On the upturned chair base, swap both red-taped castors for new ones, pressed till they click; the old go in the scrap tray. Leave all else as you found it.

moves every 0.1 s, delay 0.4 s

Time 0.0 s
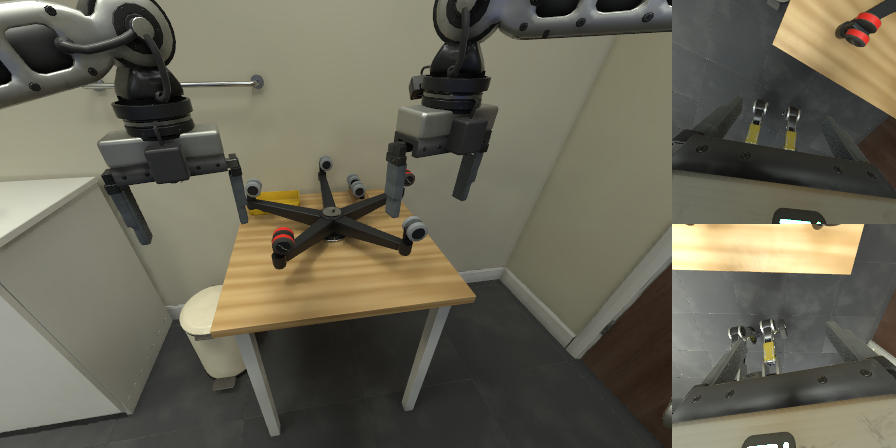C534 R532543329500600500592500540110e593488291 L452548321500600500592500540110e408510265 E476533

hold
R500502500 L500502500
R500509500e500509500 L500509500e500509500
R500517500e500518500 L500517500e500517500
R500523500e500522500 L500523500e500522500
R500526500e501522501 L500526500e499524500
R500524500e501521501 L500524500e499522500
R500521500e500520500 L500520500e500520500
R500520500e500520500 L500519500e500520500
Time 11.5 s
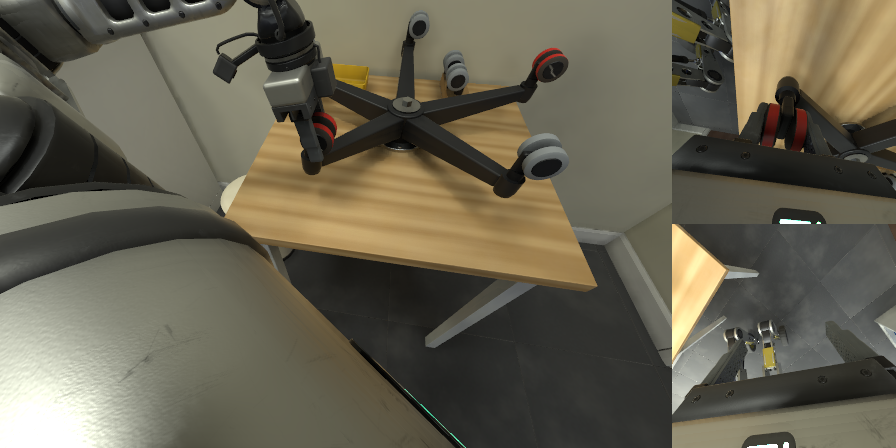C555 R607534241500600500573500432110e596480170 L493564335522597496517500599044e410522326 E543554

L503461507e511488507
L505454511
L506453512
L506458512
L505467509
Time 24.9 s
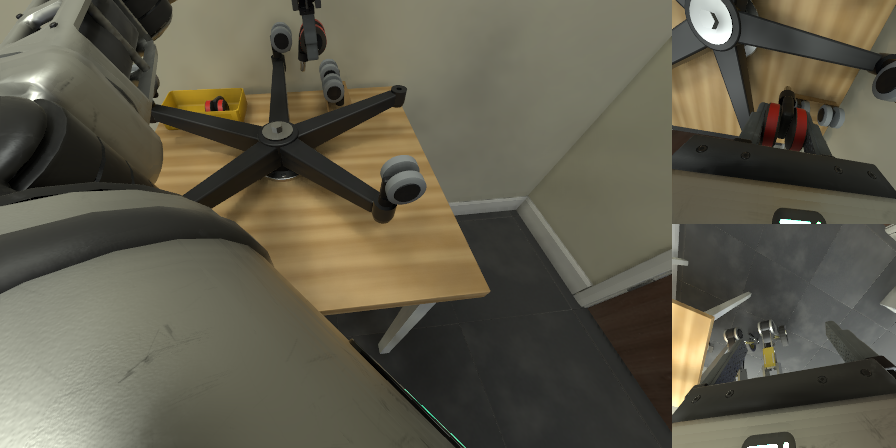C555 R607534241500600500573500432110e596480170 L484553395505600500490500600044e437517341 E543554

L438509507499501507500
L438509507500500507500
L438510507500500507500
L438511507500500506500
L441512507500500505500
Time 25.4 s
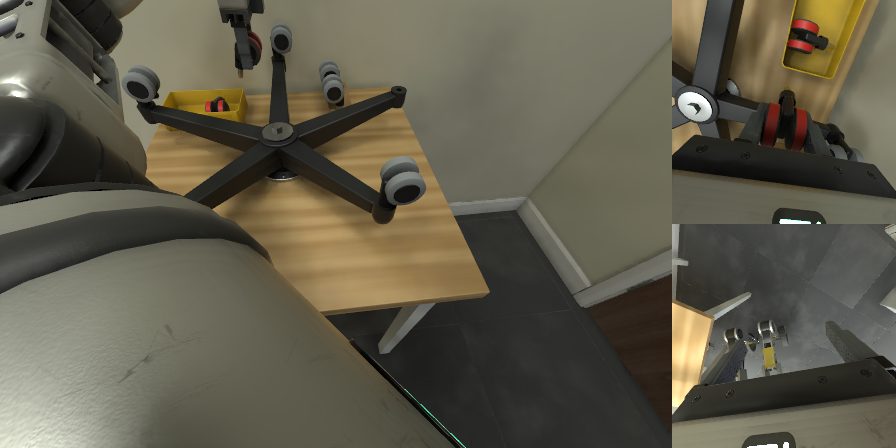C555 R607534241500600500573500432110e596480170 L450559398492600499491500600044e423520335 E543554

L449515506500500504500
L460517505
L476514503
L490510502
L497506501500500501500
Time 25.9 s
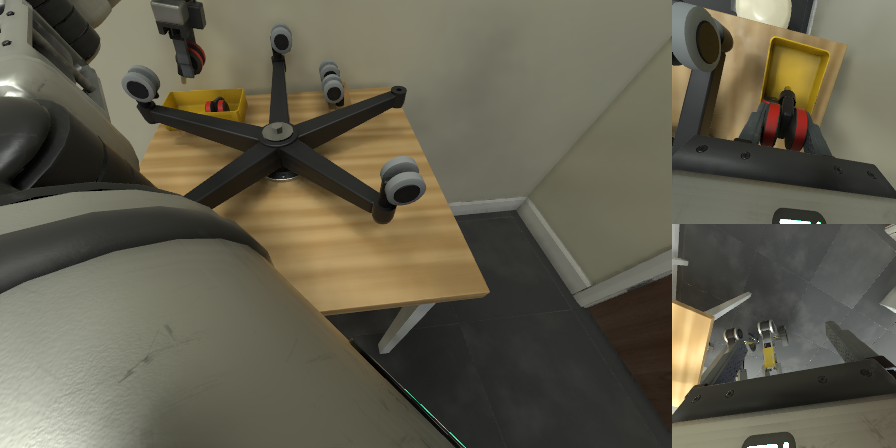C555 R607534241500600500573500432110e596480170 L416565402482598498491500600044e418521332 E543554

L500504501
hold
L501500500
hold
hold
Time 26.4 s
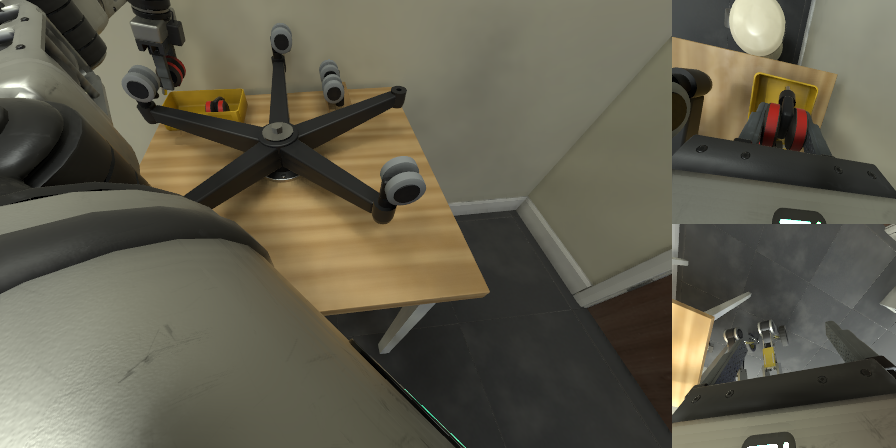C555 R607534241500600500573500432110e596480170 L403572403479598498491500600044e419523333 E543554

L500511500
L500522500
L500526500
L500524500501500500508
L501519500
L501514500
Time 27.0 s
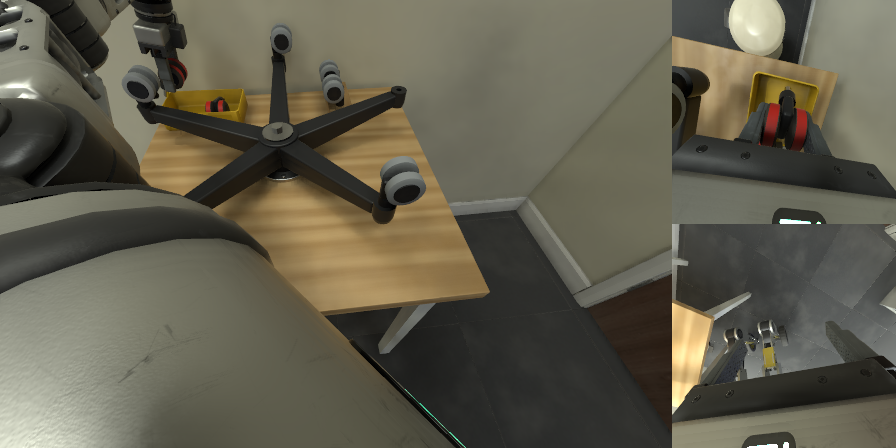C555 R607534241500600500573500432110e596480170 L404574404479598498491500600044e419523333 E543554

L505511500
L508510500
L508510501
L506510501499500499511
hold
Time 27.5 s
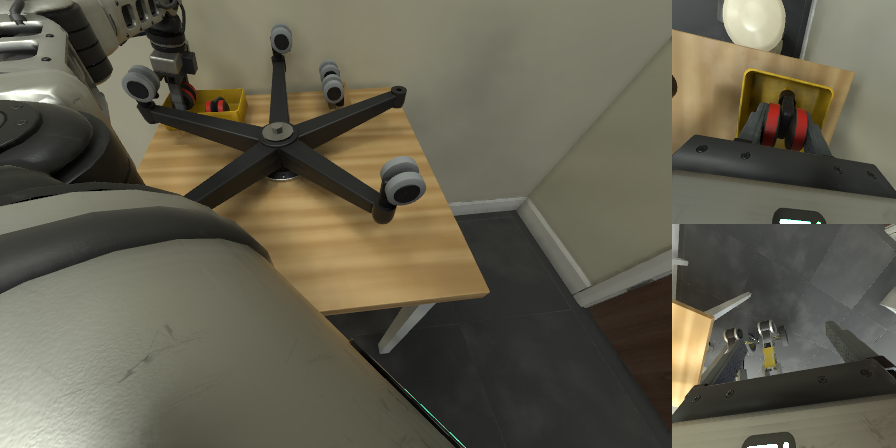C555 R607534241500600500573500432110e596480170 L404586404479598499491500600045e419526333 E543554

L501502500
hold
hold
hold
hold
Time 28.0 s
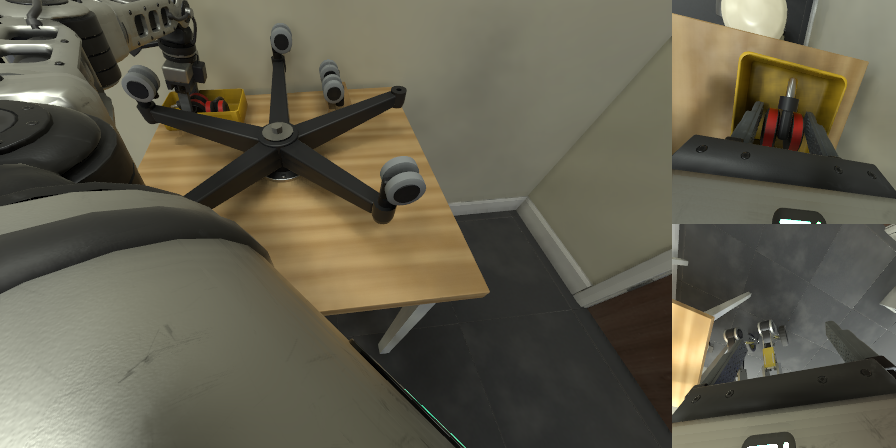C555 R607534241500600500573500432110e596480170 L407590404479598498491500600056e420527333 E543554

hold
L503488500
L506473500
L510460500500499499500
L515452498500496498505
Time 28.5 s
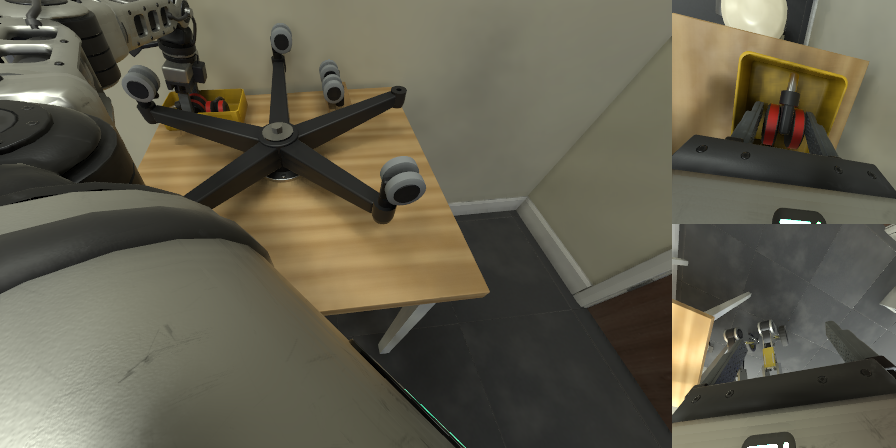C555 R607534241500600500573500432110e596480170 L407590404479598498491500600056e420527333 E543554

L521450494501492495500
L526450490502488492504
L528451488502486491500
L530452488502486491500
L529456488501488493500e501489498
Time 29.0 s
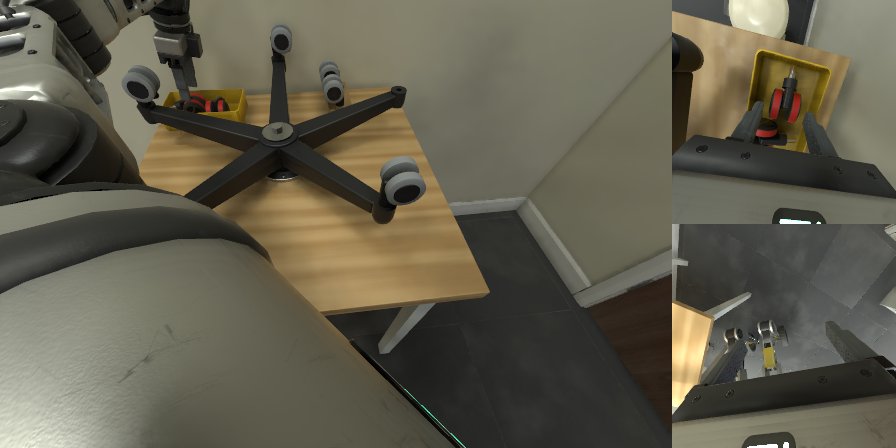C555 R607534241500600500573500432110e596480170 L412574403481598498489500599060e419523333 E543554

L527462488501490494500e501490499
L522478491501494496500e500494500
L515494494e498499497
L507501496
hold
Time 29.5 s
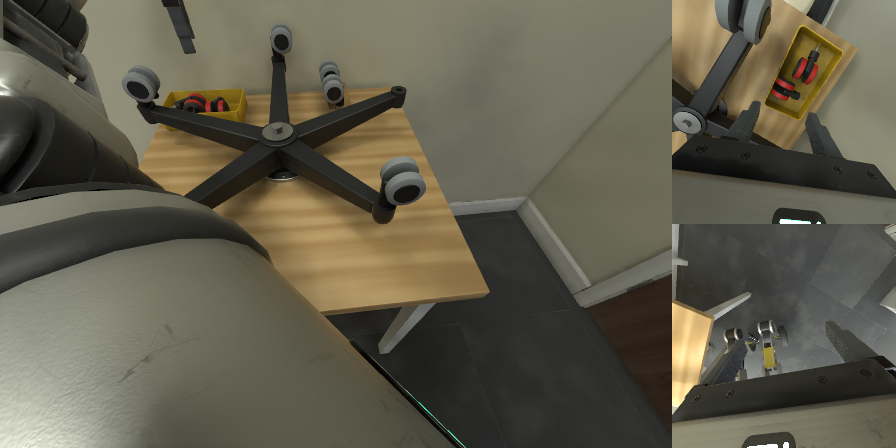C555 R607534241500600500573500432110e596480170 L427548397496600499466499594064e417519331 E543554

L500500500
hold
B499500499
B499500491
B500500475
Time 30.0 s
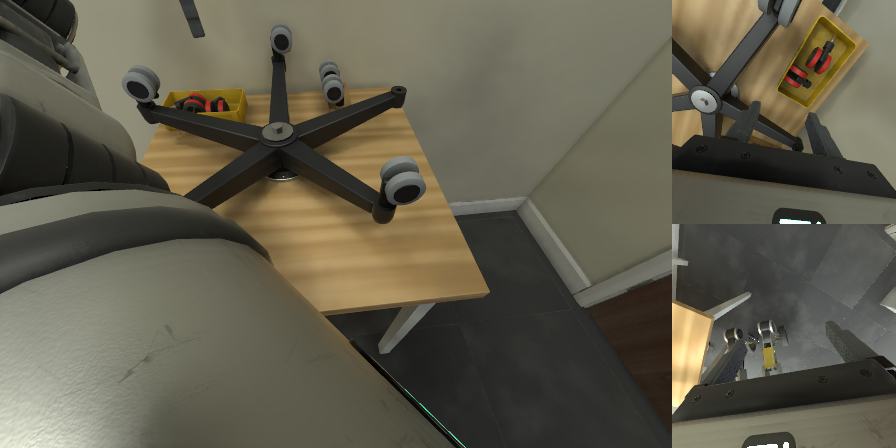C555 R607534241500600500573500432110e596480170 L433542394500600500461500592064e417517331 E543554

L502500500 B500500457
R501501499 B500500444
L501499500 B500500438
R500500499 L501500501 B500500437
B500500442
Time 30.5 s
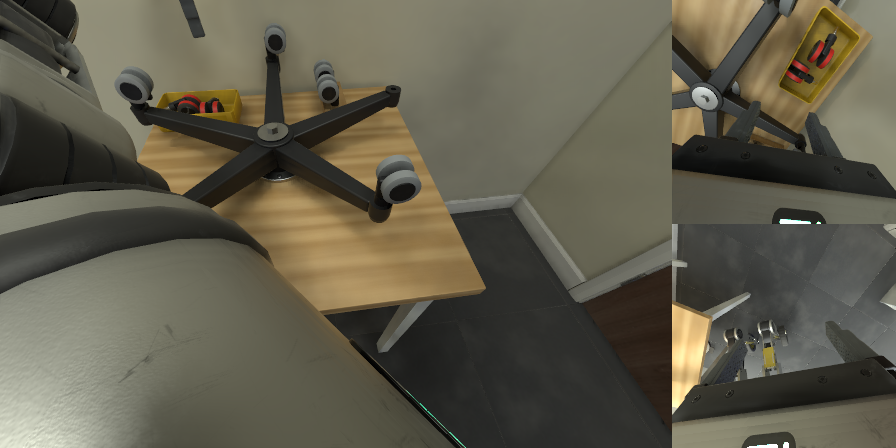C555 R607534241500600500573500432110e596480170 L433542394500600500461500592064e417517331 E543554

B500500452
L499500499 B500500467
L498500499 B500500484
R499499502 L497500500
hold
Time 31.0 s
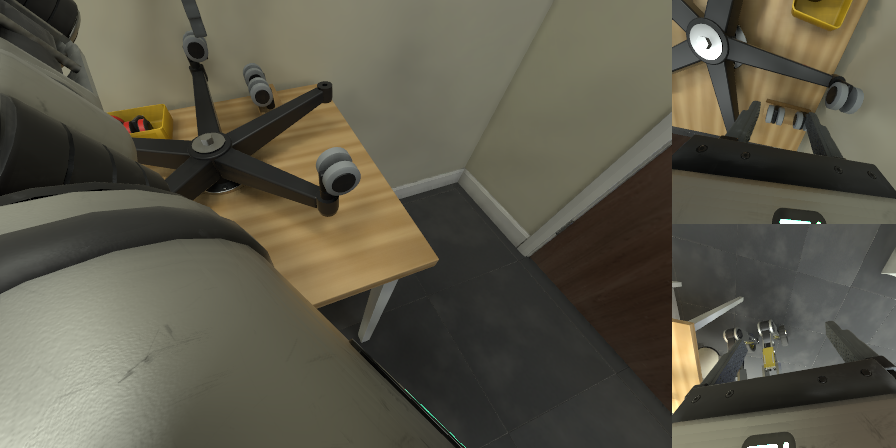C555 R607534241500600500573500432110e596480170 L434542395500600500461500592064e417517331 E543554

R500500501 L500500500
hold
hold
hold
L504513502500499500500
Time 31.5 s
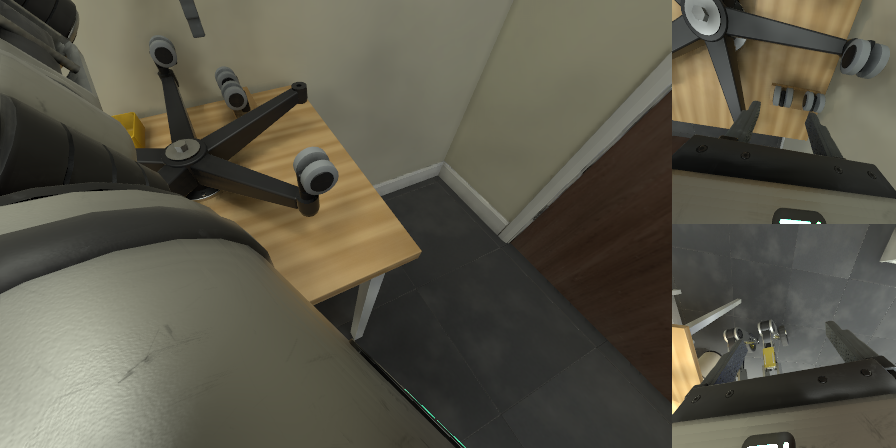C555 R607534241500600500573500432110e596480170 L433542394500600500461500592064e417517331 E543554

L508527504500498499500
L512539506500497498500
L513543507501497498500
L512537506501498499500
L508526504501498499500
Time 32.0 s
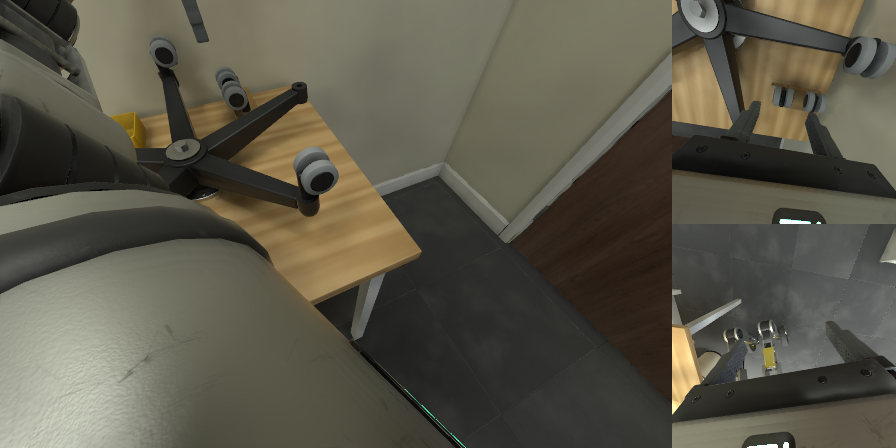C555 R607534241500600500573500432110e596480170 L435546395500600500460500592064e417518331 E543554

L505515502
L502507501
L501503501
hold
hold
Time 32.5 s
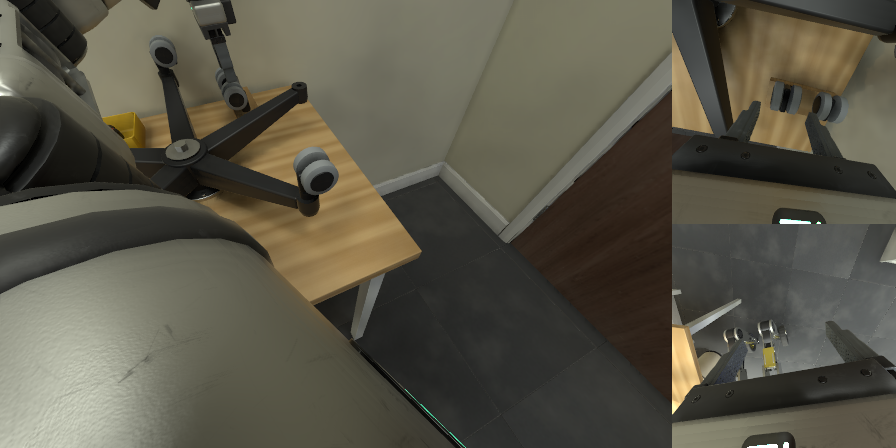C555 R607534241500600500573500432110e596480170 L440564398502600501456500590064e415521330 E543554

hold
L500512501500501500500
L500525502
L500531502
L500530501
L500525500
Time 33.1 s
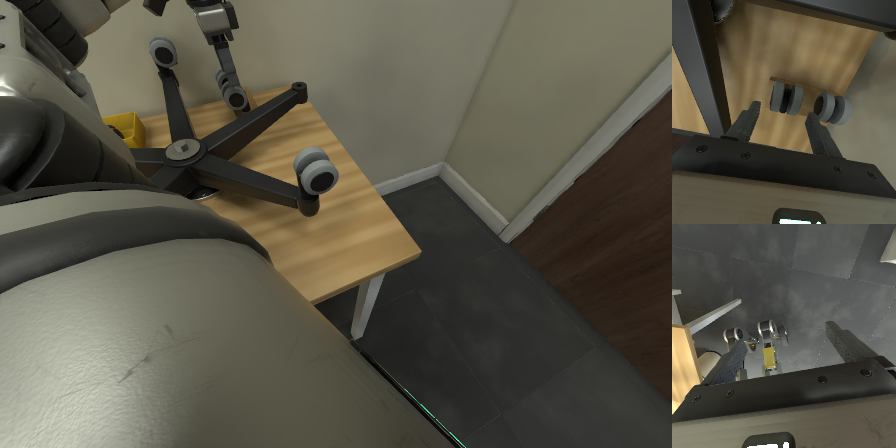C555 R607534241500600500573500432110e596480170 L441566398502600501456500590064e415522330 E543554

L500517500
L500509500
hold
hold
L500500500500500500460
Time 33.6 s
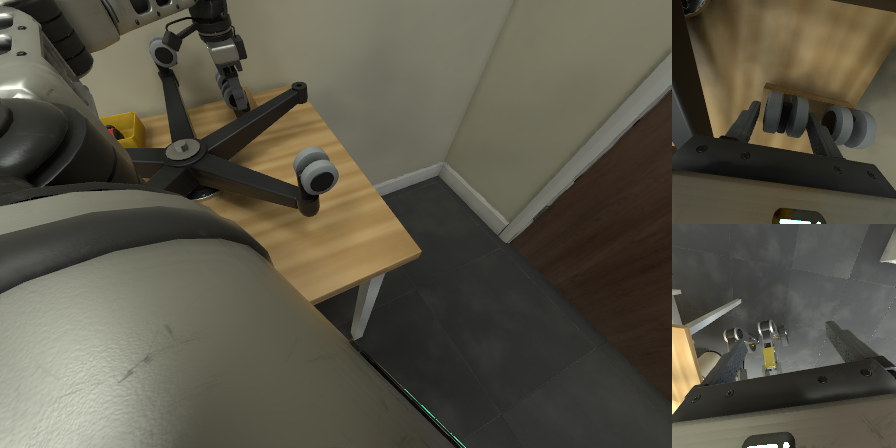C555 R607534241500600500573500432110e596480170 L441580399502600501457500590064e415524330 E543554

L500500500500500500460
L500500500500500500460
L500500500500500500490
L500500500500500500490
L500500500500500500490
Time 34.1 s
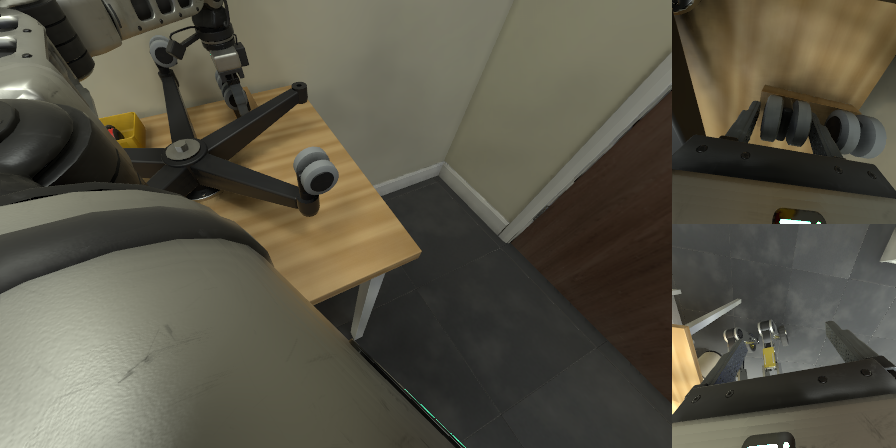C555 R607534241500600500573500432110e596480170 L441583399502600501457500590062e415524330 E543554

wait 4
L500489500
L501476500
L507465498
L516460497
L529459495499500501500
L540460492
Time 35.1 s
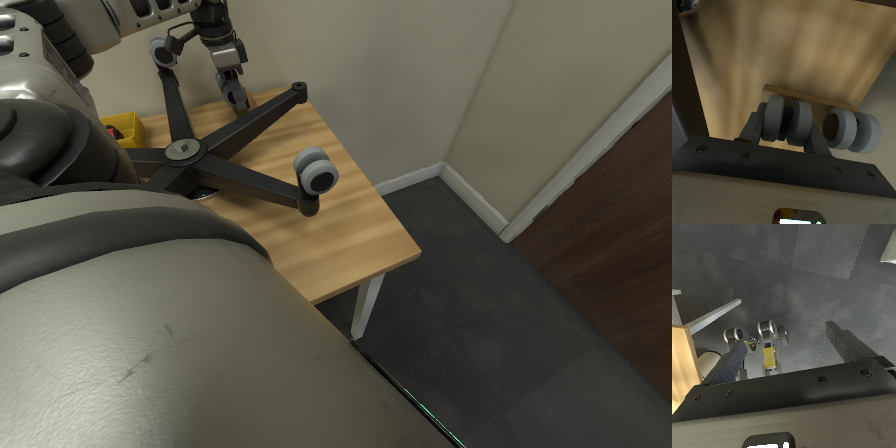C555 R607534241500600500573500432110e596480170 L441580399502600501457500590045e415524330 E543554

L546462491e520485511
L548467490499500501500e524485513
L548478491e525489512
L544492491499500501500
L529505494
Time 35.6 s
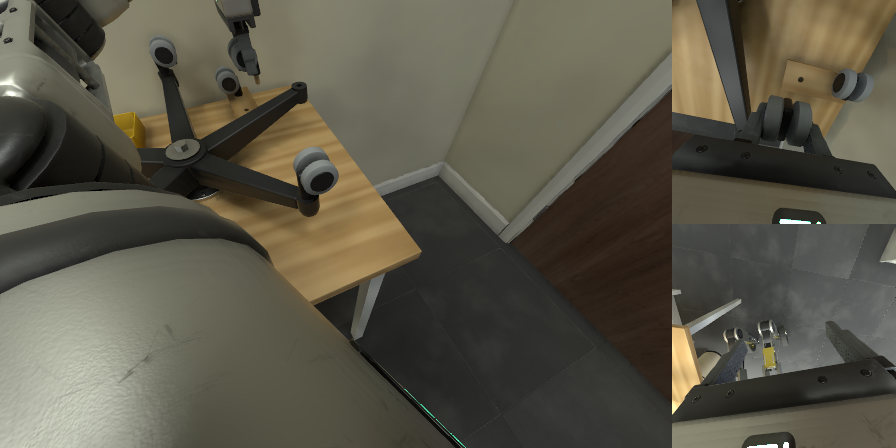C555 R607534241500600500573500432110e596480170 L455558396502600501457500590045e420520333 E543554

L514515497500500500500
L503513499
L500505500
hold
hold
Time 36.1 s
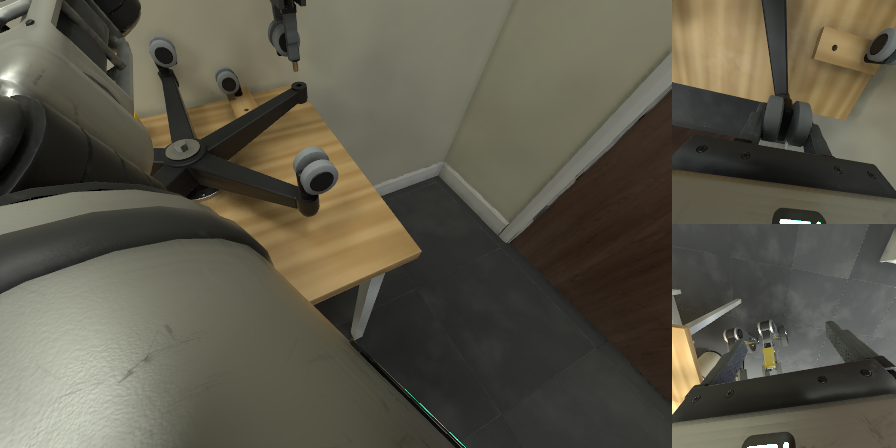C555 R607534241500600500573500432110e596480170 L476552392500600500457500590045e431515339 E543554

hold
hold
hold
hold
L500500501
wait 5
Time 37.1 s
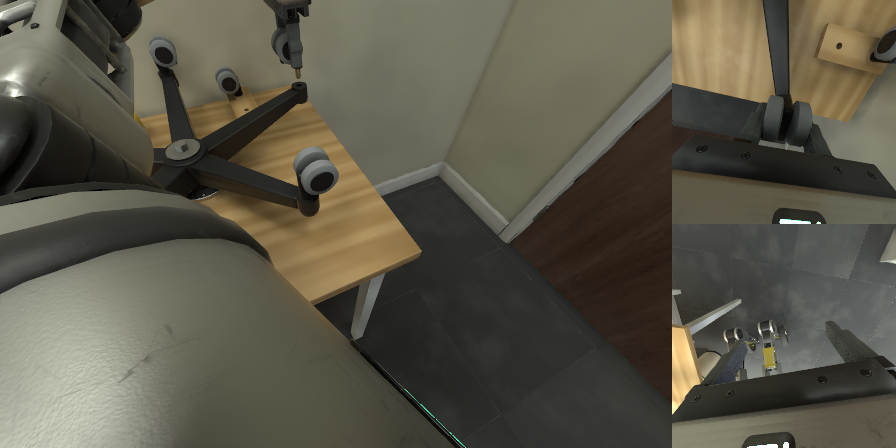C555 R607534241500600500573500432110e596480170 L476555392500600500457500590045e431517339 E543554

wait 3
L500505499
L499510499
L499512500
L500511500
L500512500
L500515500
L500517500
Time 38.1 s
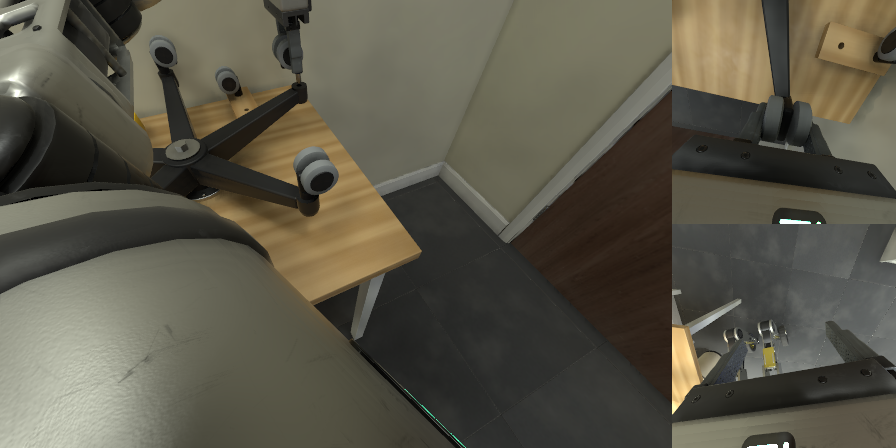C555 R607534241500600500573500432110e596480170 L476558392500600500457500590045e430517338 E543554

L500516500
L500513500
L499512500
L500507500
L500502499
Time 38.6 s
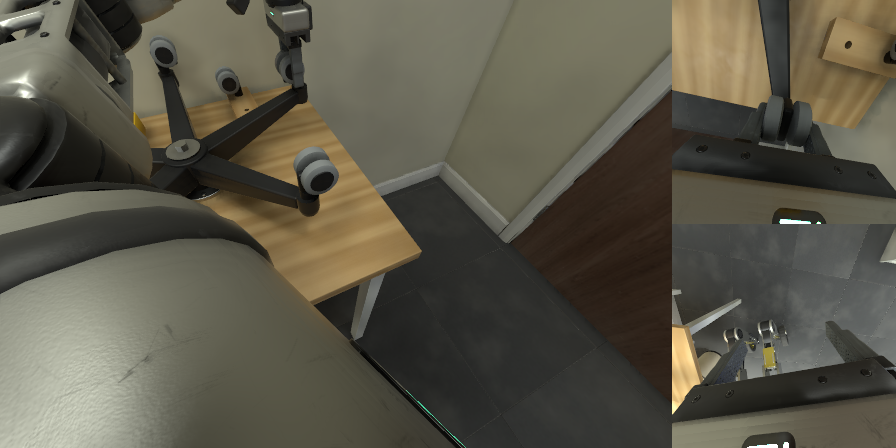C555 R607534242500600500573500432110e596480170 L476564392500600501457500590045e429519338 E543554

L500499500
L500498500
L500497500
hold
hold
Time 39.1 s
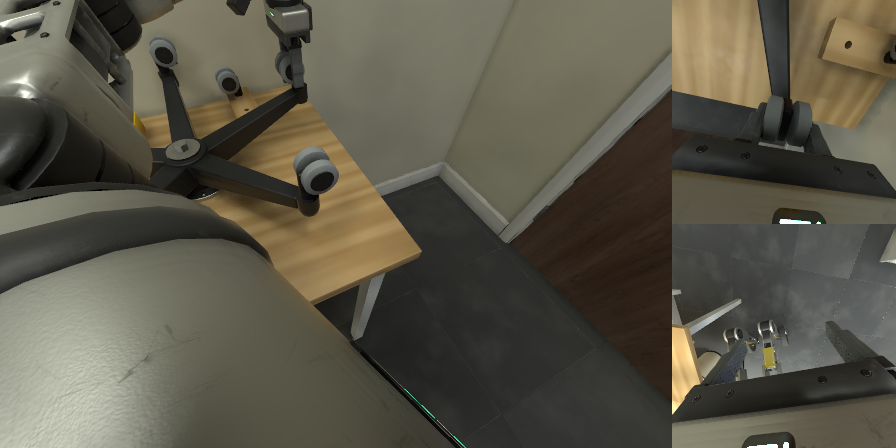C555 R607534241500600500573500432110e596480170 L476564392500600500457500590045e429519338 E543554

L500497500500500500523
hold
L500499499
hold
L500493499
L500479500
L496465502
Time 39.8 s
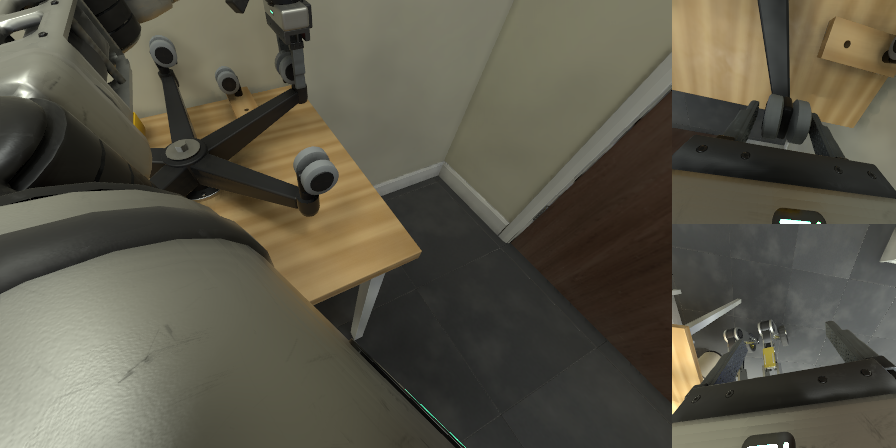C555 R607534242500600500573500432110e596480170 L476563392500600501457499590068e429519338 E543554

L489455505501500499500
L476463510502500495500
L460486518504500492500
L449507523505500490497
L447517524505500489500
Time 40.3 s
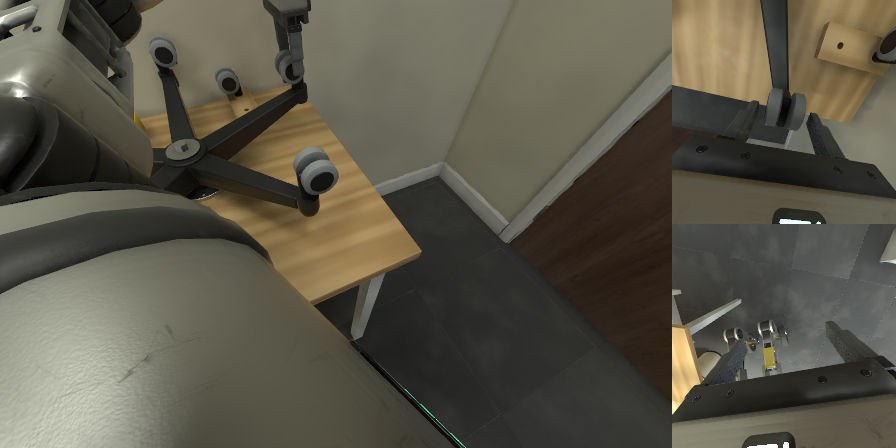C555 R607534241500600500573500432110e596480170 L476555392500600500457500590068e430517338 E543554

L449520524505500488500
L450521524506500489500
L452523523506500490500
L456525521505500491500
L467524518503500494500
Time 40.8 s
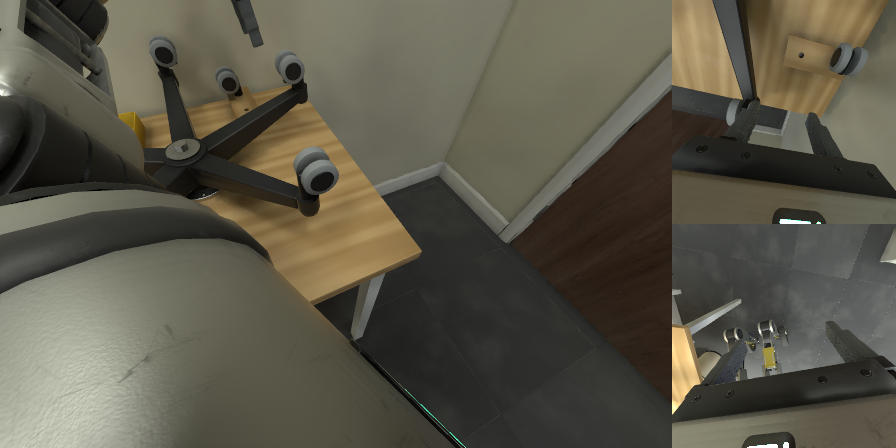C555 R607534241500600500573500432110e596480170 L454549402516599507457500590065e421518334 E543554

L482520512502500498500
L494514507
L499508503
L501504502
hold
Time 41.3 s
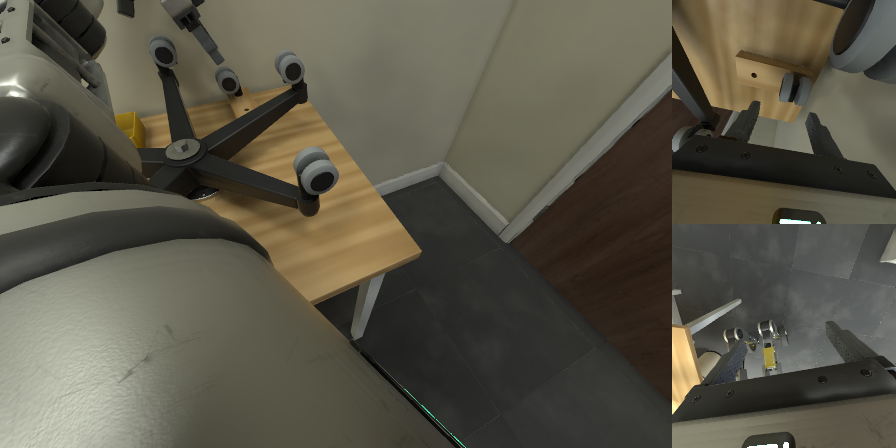C555 R607534241500600500573500432110e596480170 L430562413533593515457501590065e422521334 E543554

hold
hold
L504512501
L509524503
L511529504
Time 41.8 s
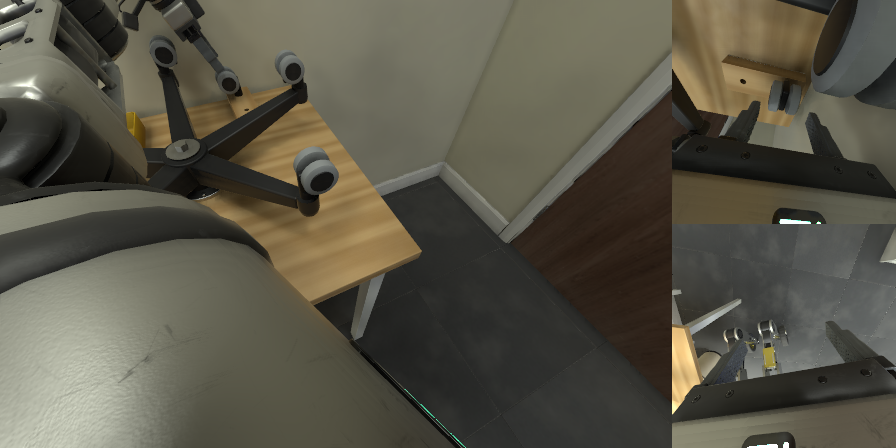C555 R607534241500600500573500432110e596480170 L429566415533593516457500590065e425521336 E543554

L512528504
L509523503
L506516503
L503508502
hold
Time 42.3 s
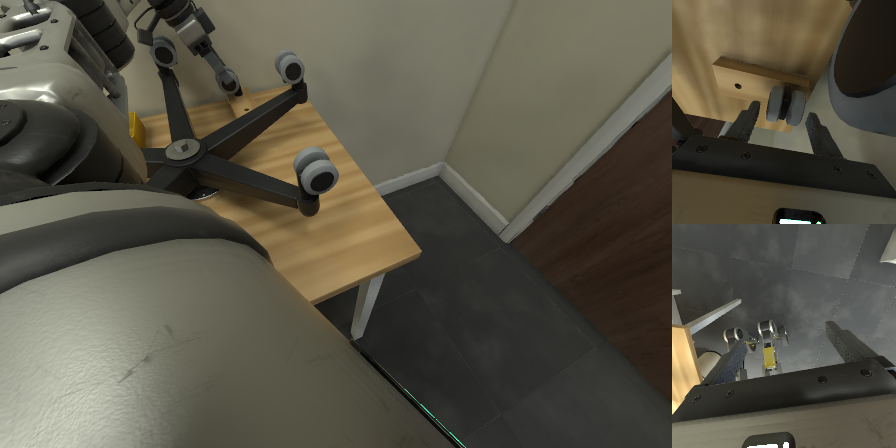C555 R607534241500600500573500432110e596480170 L432574416533593516457500590065e425524336 E543554

hold
L500500500500500500460
L500500500500500500460
L500500500500500500460
L500500500500500500490
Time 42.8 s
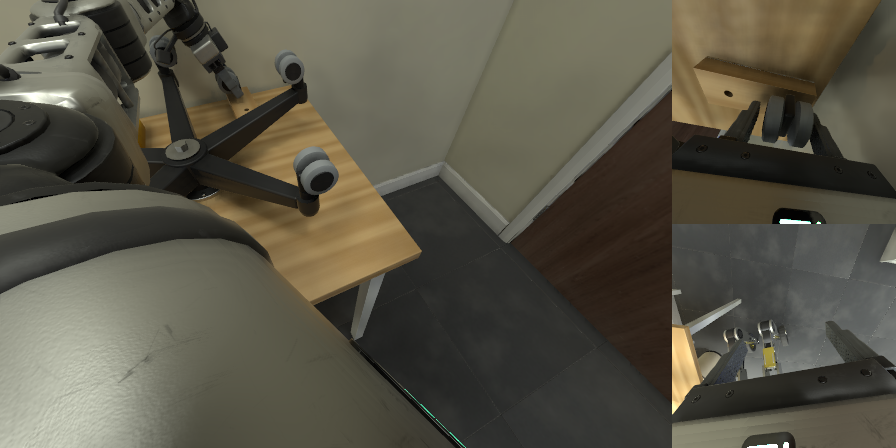C555 R607534241500600500573500432110e596480170 L435582418533593516457500590065e428527338 E543554

L500500500500500500490
L500500500500500500490
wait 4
L500489500
L500478500
L500471499
L500470498
L504471490500502500500
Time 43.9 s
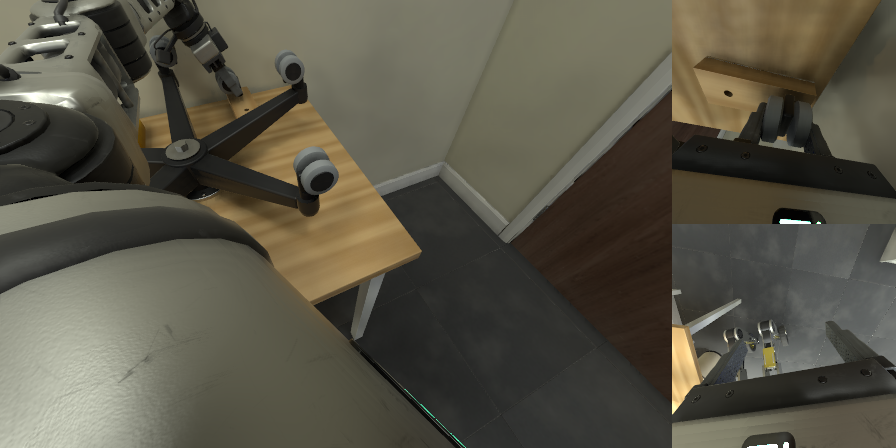C555 R607534241500600500573500432110e596480170 L435582418533593516457500590045e428527338 E543554

L509472481500505500500
L512473473500508500500
L518475463499514500500
L522478454499521500500
L524479449499524500500
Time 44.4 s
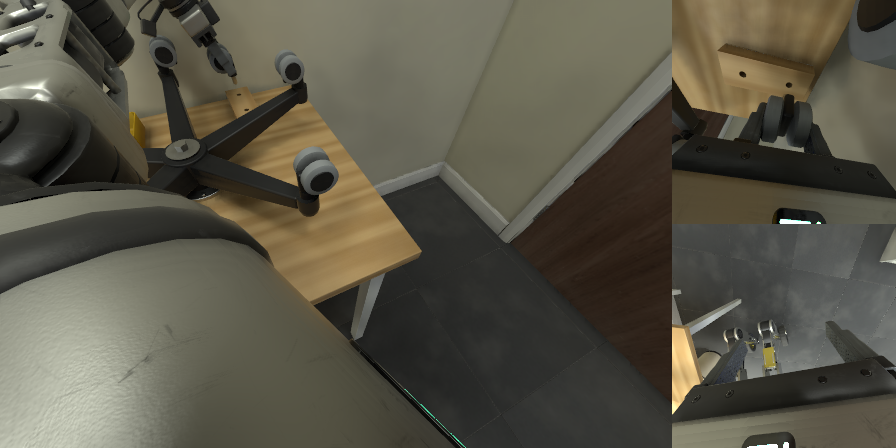C555 R607534241500600500573500432110e596480170 L435568416533593516458500591045e424523335 E543554

L524480448499525500500
L525481448499525500500
L525481448499525500500e490503490
Re501502500 L524481449499525500500e494505494
L523481449499525500500
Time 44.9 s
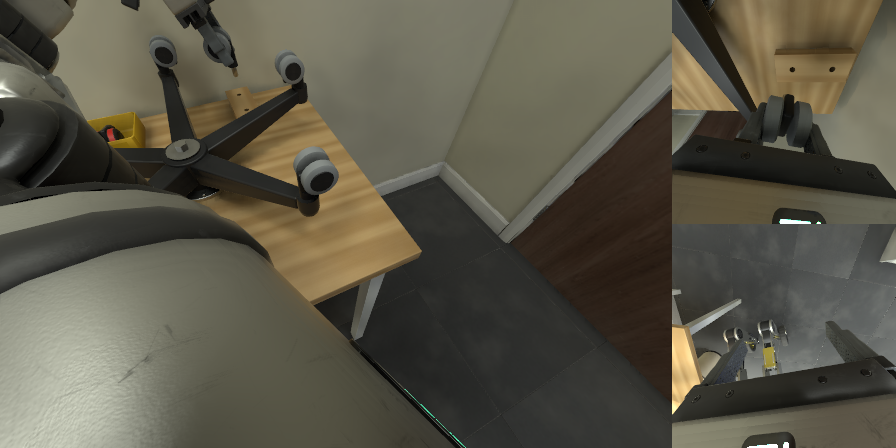C555 R607534241500600500573500432110e596480170 L445555395535593506486499599045e408522324 E543554

L524480448499525500500
L524481448499525500500
L523480449499525500500
L523481449499525500500
L524482449499525500500
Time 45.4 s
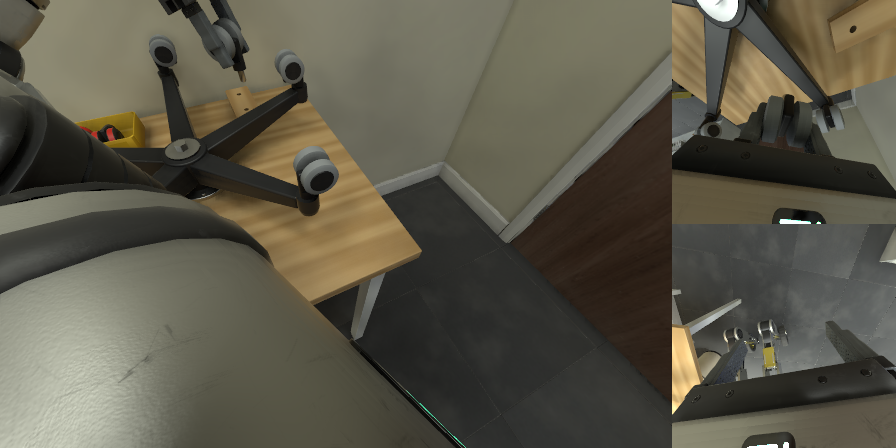C555 R607534241500600500573500432110e596480170 L458544367533594490532499595045e403524319 E543554

L524484450499522500500
L522488454499516500500
L519495461499509500500
L515502473498504499500
L510506484
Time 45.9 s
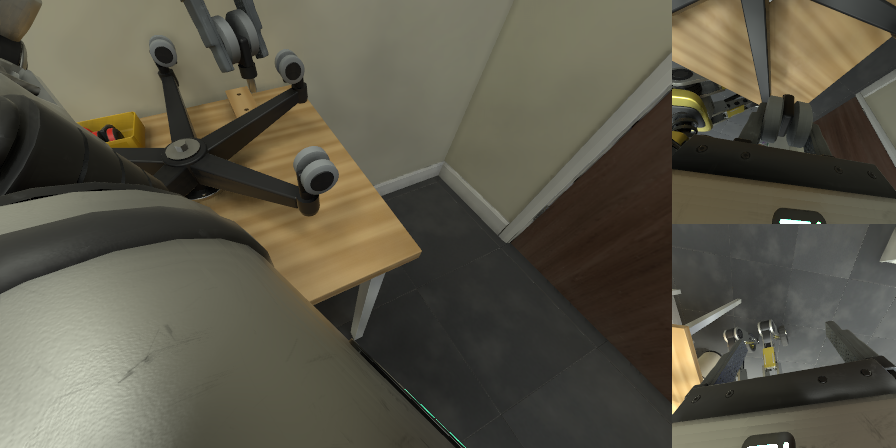C555 R607534241500600500573500432110e596480170 L470534339524594477570499571045e405522321 E543554

L504505493
L501501498
hold
hold
hold
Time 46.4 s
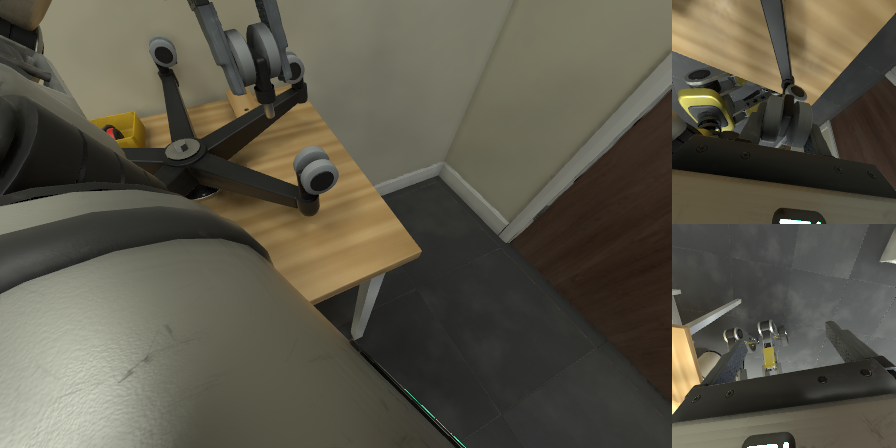C555 R607534241500600500573500432110e596480170 L479533321520594473581500559045e409520324 E543554

hold
B500500504
B500500512
L500500500 B500500523
B500500534
R500500501 L499500500 B500500544
B500500553
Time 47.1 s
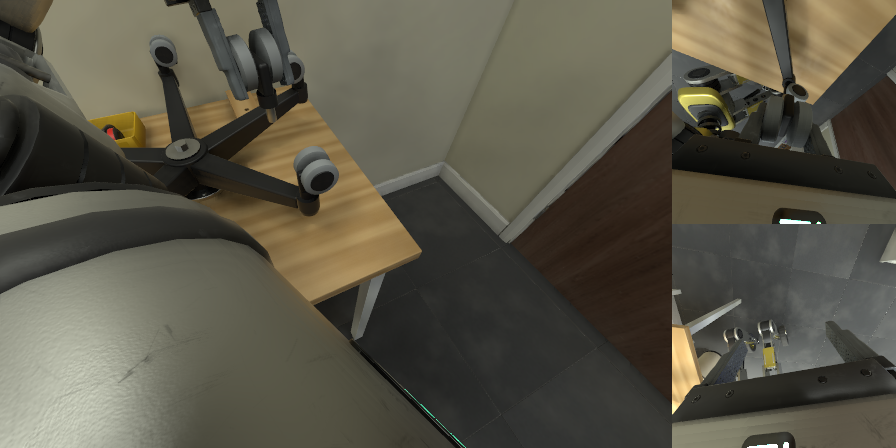C555 R607534241500600500573500432110e596480170 L479533320520594472581500559045e408521324 E543554

B500500561
B500500567
B500500572
R500500501 B500500575
B500500577
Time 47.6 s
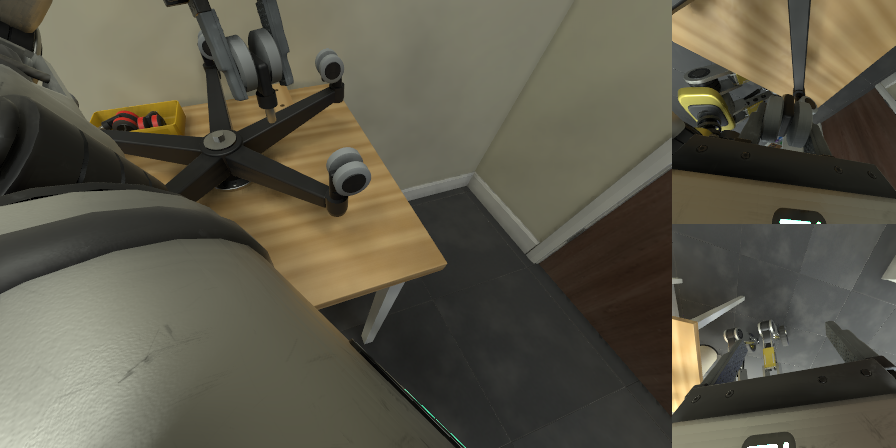C555 R607534242500600500573500432110e596480170 L479533320520594472581500559045e408521324 E543554

B500500578
B500500577
B500500573
B500500569
B500500563
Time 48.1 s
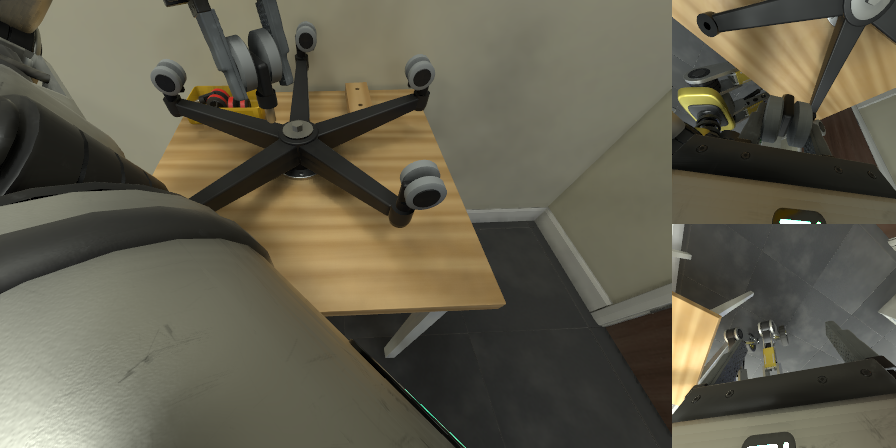C555 R607534242500600500573500432110e596480171 L479533320520594472581500559045e408521324 E543554

B500500556
R500500499 B500500547
B500500538
R500500499 B500500527
B500500516
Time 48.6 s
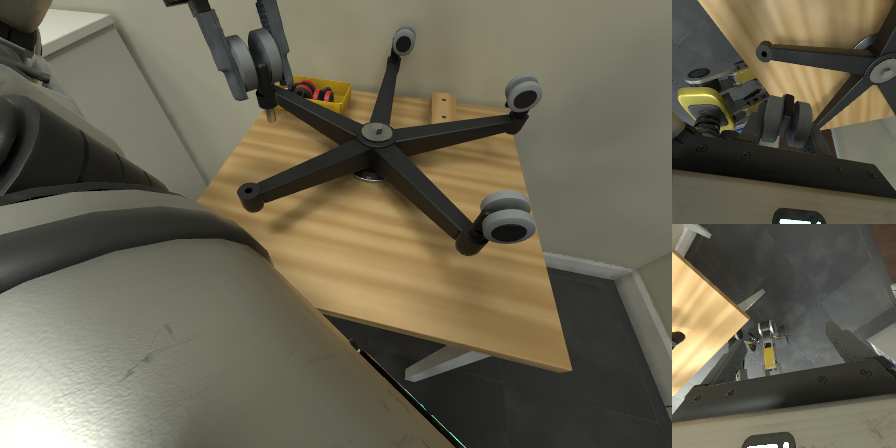C555 R607534242500600500573500432110e596480171 L479533320520594472581500559045e408521324 E543554

R500500499 L501500500 B500500506
hold
hold
hold
L500502500
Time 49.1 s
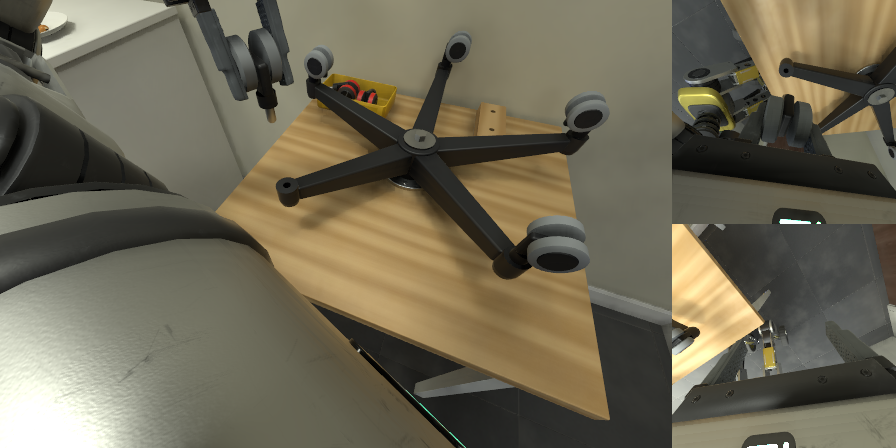C555 R607534242500600500573500432110e596480170 L479533320520594472581500559045e408521324 E543554

L499512500
L499524500
L499534499500499500500
L498538499
L498533499
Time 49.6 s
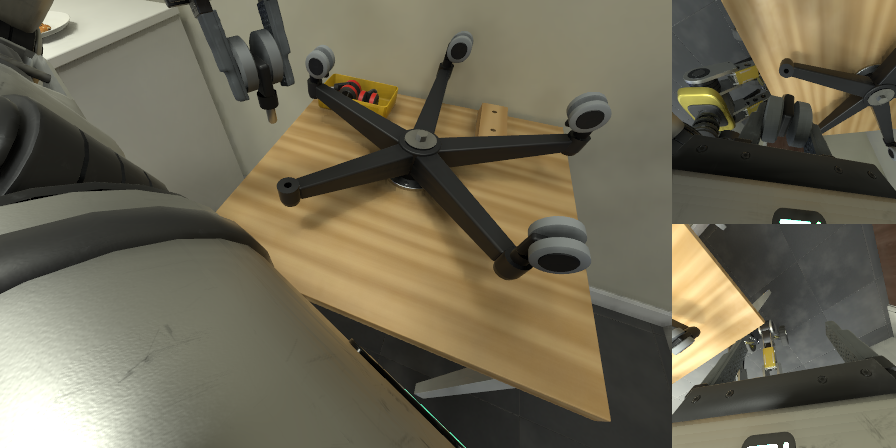C555 R607534242500600500573500432110e596480170 L479534320520594472581500559045e408521324 E543554

L499523499
L499512500
hold
hold
hold
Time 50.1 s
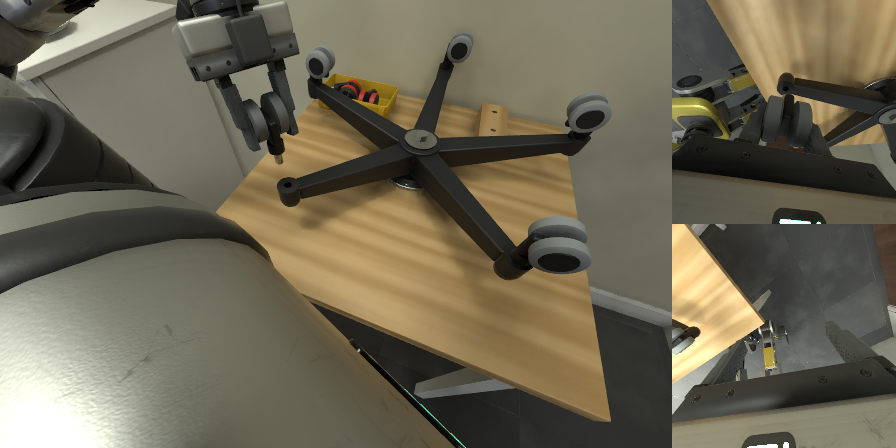C555 R607534242500600500573500432110e596480170 L479551320520594472580500560045e402523317 E543554

hold
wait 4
L505503495
L509506491
L506507494
L502506498
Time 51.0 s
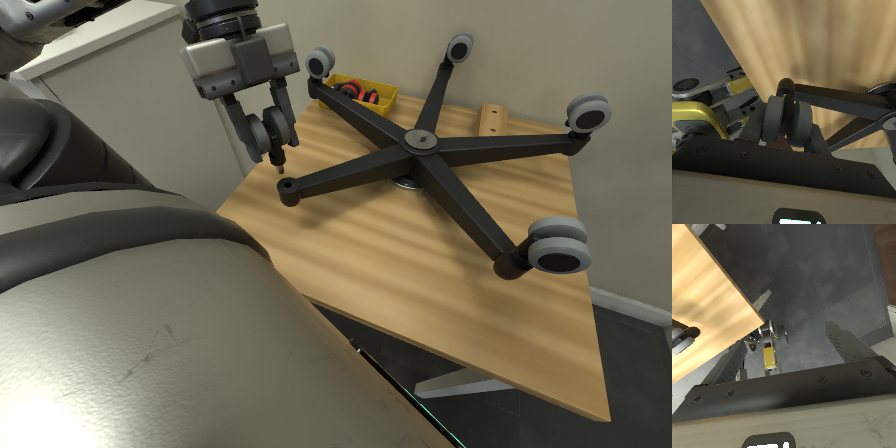C555 R607534242500600500573500432110e596480170 L478554320520594472580500560045e401524316 E543554

L500507500
L500509500
L499513500
L500516500
L501516499
